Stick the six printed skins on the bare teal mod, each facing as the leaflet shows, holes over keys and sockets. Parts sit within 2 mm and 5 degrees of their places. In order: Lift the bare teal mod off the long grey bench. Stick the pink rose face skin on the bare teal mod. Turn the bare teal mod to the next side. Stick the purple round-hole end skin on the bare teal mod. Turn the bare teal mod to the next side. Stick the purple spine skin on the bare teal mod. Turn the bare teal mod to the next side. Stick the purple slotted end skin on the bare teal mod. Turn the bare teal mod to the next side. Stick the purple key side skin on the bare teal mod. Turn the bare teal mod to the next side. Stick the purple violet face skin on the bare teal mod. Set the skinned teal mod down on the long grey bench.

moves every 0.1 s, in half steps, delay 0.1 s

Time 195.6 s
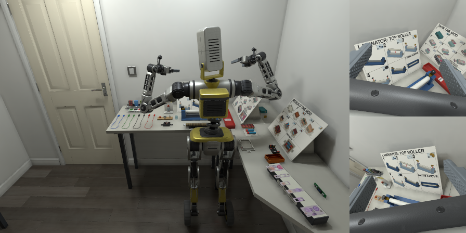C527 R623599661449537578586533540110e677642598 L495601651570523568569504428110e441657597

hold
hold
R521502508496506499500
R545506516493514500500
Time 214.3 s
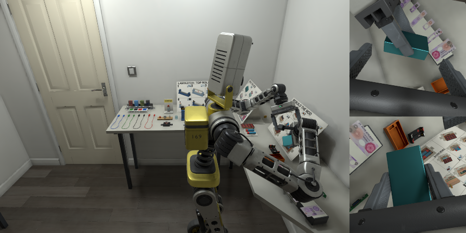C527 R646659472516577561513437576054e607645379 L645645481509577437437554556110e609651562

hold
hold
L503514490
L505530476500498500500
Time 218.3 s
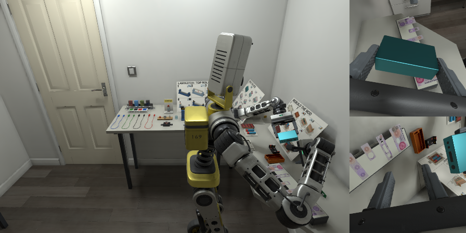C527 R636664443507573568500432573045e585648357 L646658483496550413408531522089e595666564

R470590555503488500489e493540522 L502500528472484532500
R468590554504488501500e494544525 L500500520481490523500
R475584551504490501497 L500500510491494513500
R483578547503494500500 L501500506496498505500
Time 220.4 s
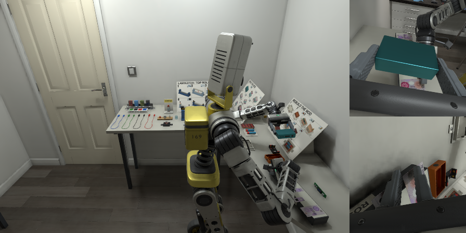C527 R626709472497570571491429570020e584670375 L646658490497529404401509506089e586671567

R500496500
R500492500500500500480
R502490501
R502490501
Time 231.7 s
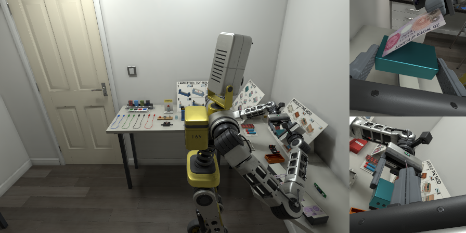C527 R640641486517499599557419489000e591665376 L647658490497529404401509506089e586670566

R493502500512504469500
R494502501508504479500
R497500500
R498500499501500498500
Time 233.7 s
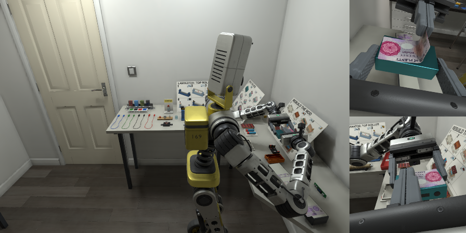C527 R642649486507509599599488494000e595659374 L647658490497529404401509506089e586671566

hold
hold
R497496500500502490500
R497490500498504479500
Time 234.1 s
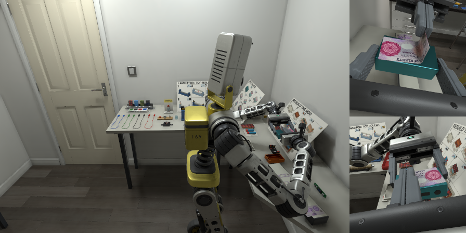C527 R642649486507509599599488494000e595659374 L647658490497529404401509506089e586671566

R496484499496506468500
R496480499496508458500
R496476499498506449500
R500476500497502443500
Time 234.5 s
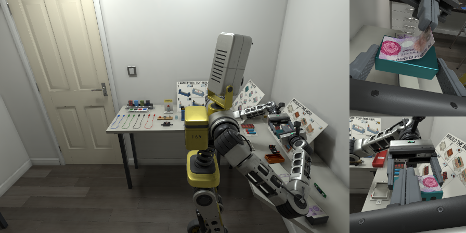C527 R641646485514509599594466490000e595658373 L647658490497529404401509506089e586671566

R503478500498500442500
R500482500498498442500
R492490501500498443500
R484496501500500443500
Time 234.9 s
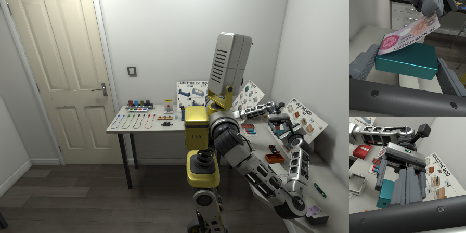C527 R641641485517504598571430491000e594660374 L647658490497529404401509506089e586671566

R480502500501500448500
R483502500501500454500
R487502501500500466500
R492500501501500476500
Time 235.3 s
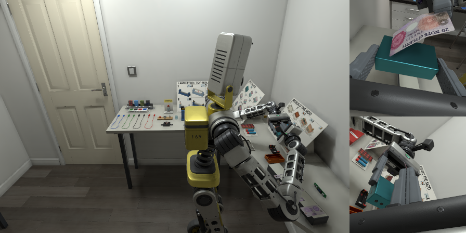C527 R637641485517498598539409491000e589666375 L647658490497529404401509506089e586671566

R496500499
hold
hold
hold
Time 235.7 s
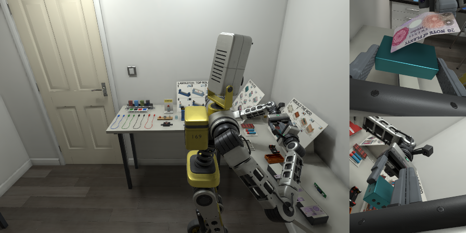C527 R636641486517496598529405491000e588668376 L647658490497529404401509506089e586671566

R504504501508504503500
R508506503515508511500
R510506503514508525500
R512506501506504539500e512478484
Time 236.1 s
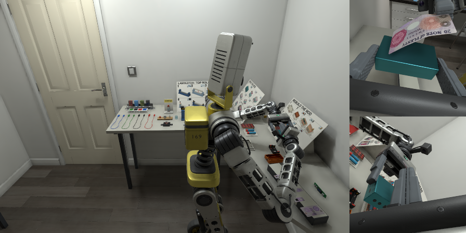C527 R637642486521490597534408483000e585671377 L647658490497529404401509506089e586671566

R510508500497498552500e532452474
R508508499490492557500e538444476
R506508499489490559500
R504510501491488560500
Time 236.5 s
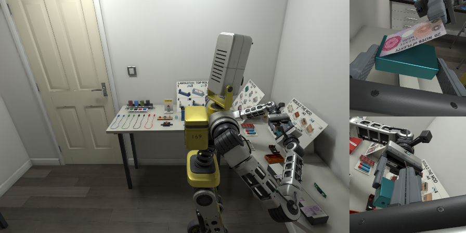C527 R639644486520501598567427487000e592660373 L647658490497529404401509506089e586670566

R504514501492490561500
R504516501495494561500
R506516499497498558500
R506516499499500552500
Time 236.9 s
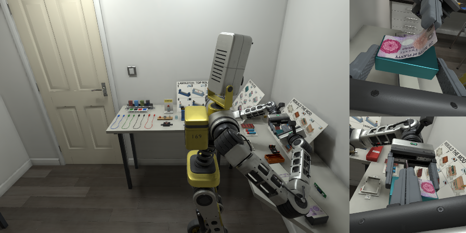C527 R640646486512511599590458494000e596657373 L647658490497529404401509506089e586670566

R506512502499500539500
R504506501499500524500
R503504500501500513500
hold
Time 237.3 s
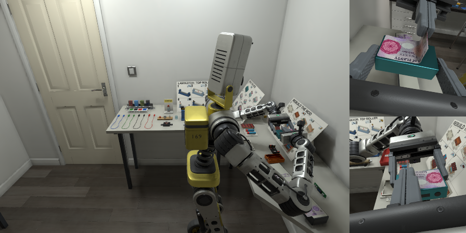C527 R641649486508515599599486494000e597655374 L647658490497529404401509506089e586670566

R500500500
hold
R500500500
R500506500
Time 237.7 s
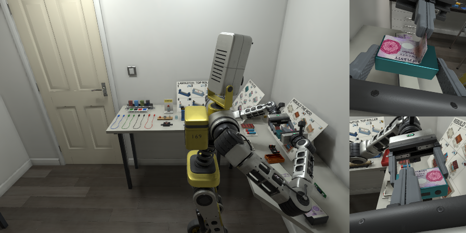C527 R642649486507514599599488494000e597656374 L647658490497529404401509506089e586670566

R500510500
R501514498499500504500
R503520500498500509500
R503524500500500510500
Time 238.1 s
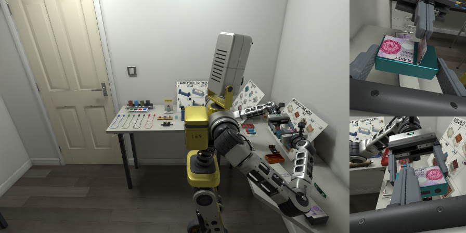C527 R642650486507514599599490494000e597657374 L647659490497530405401509506089e586670567

R503524500498500509500
R502522501
R502518501496500502518
R500516500496500502500
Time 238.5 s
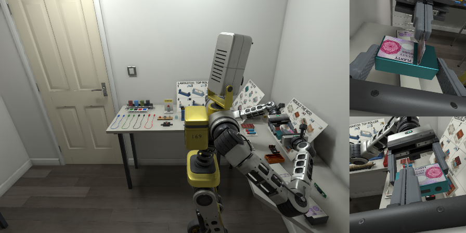C527 R642652486507513599600494494000e596658374 L647659490498532405401509506090e586670567

R500514500496500502540
R503510500496502502533
R502502501498500503525
R500502500
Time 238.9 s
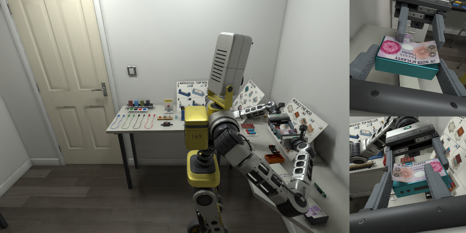C527 R642653486507514599600496494065e596658375 L647658490497530405401509506090e586670567

R500502500
hold
R499502502
R502500511502502504500
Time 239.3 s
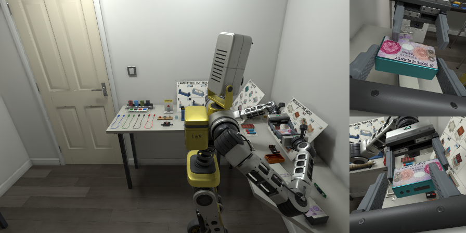C527 R642653486506514599600496494067e596658375 L647658490497530405401509506089e586670567

R501498518506502505500
R492504514
R482508504
R472510502
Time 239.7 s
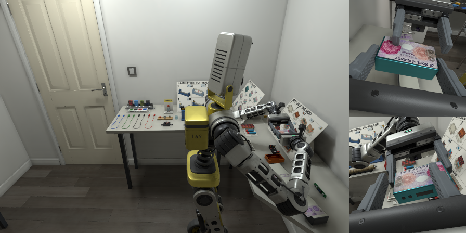C527 R641653489507511599600498493067e596659376 L647658490497530405401509506089e586670567

R462510502
R459508502
R460506500
R464502498e495486479
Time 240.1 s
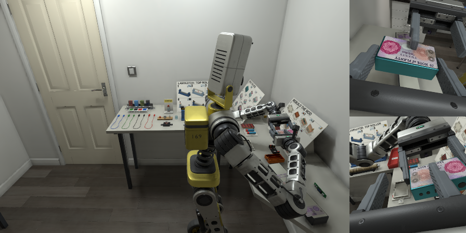C527 R634654489507511599600498493067e594659374 L647658490497530405401509506089e586670567

R469494495
R483482475496500502500 L500494500494500501500
R500474456496500502515 L498492499492500501500
R526490455508500499500 L500486497483502503500
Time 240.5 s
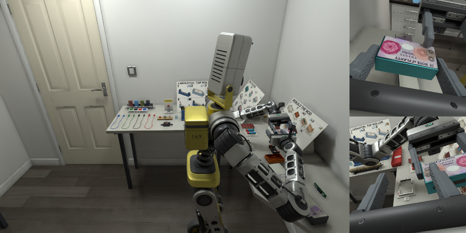C527 R629651486507513599600499493067e593656369 L647657490497527404401509506089e586671566

R547510463525498496532 L500478497474502501500
R558520465534498495500 L500472497467502501500
R558514465536500494510 L500466497460504503500
R547492473538500493500 L499460494453506503500
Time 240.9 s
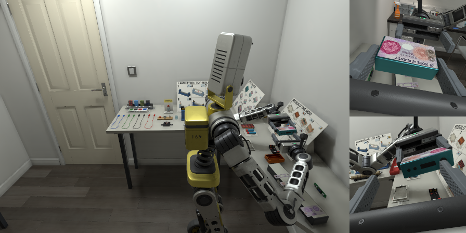C527 R639653477506495600600497494109e585666371 L646652489495507400401509505089e585674563

R535468483542498491500 L499454494446504503500
R519454504549498491500 L499454494449504502500
R506450522551496491500e489554603 L498460496456504502500
R500458537539498494500 L500476497472502502500
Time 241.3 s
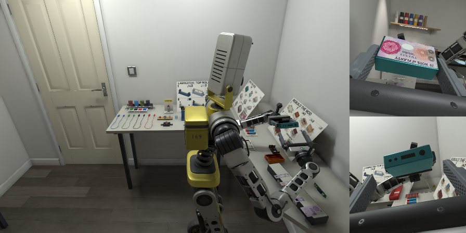C527 R645645476502458591599492494109e582680391 L646642488492468406401509506089e583682550

R500466544522498497500 L498490499484502501500
R500474540510500500500
R501480533 L500498500500500500500
R499490519500500500500
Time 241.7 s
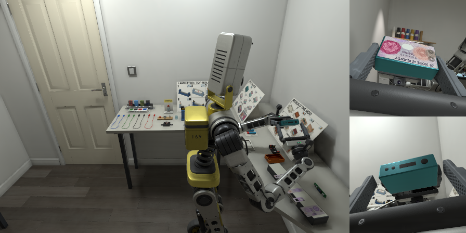C527 R645639483502449586599492493109e583682400 L646641488491461408401508506089e582683548

R500496507
hold
hold
R500500500500500500460
R500500500500500500460
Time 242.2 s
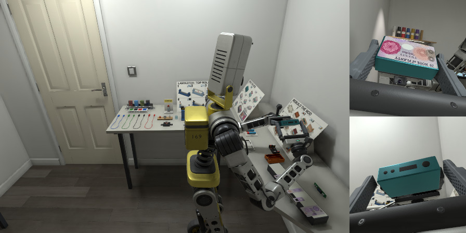C527 R645638485501449586599492493109e584682401 L646641488491462408401508506089e583683548

R500500500500500500460
R497500500500500500490
R497500500500500500490 L501500498500500500519
R497500500500500500490
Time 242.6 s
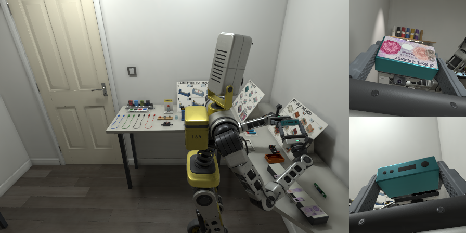C527 R646638485502449586599492493089e584682401 L646641488491462408401508506089e583683548

hold
L500500500
L499502504
L500508520
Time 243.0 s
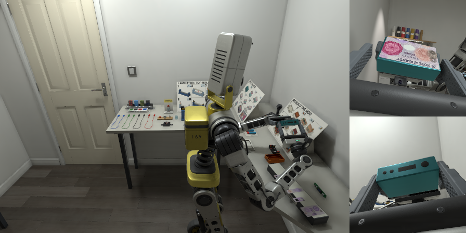C527 R645639485502449586599492493089e584682401 L646641488491462408401509506108e583683548

L503516537500500500497
L505520541506498499500
R501500498498500499500 L504520532516498499496
R501504496494504491500 L500514507521498498500
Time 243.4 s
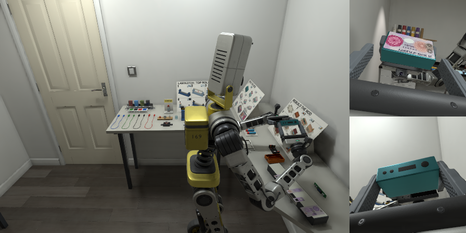C527 R645639485502449586599492493089e584682401 L647644495492465407401509505101e582682551

R498508493491510481500 L497506483526498499497
R495514486486516468500 L498502472526498499500
R495522484481520459500 L498502472526498499496
R494526481477524453500 L498502472527498500500
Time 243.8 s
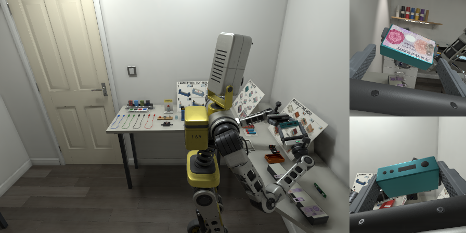C527 R645641483501457590595473486089e584682399 L647645492493482402401509506094e583679556

R495526479477526451500 L498502472528498498496e515484513
R497526478475526449500 L497502473527498497500
R497526478475526449500 L497502473526498499496
R497526478475526449500 L497502473527496500500
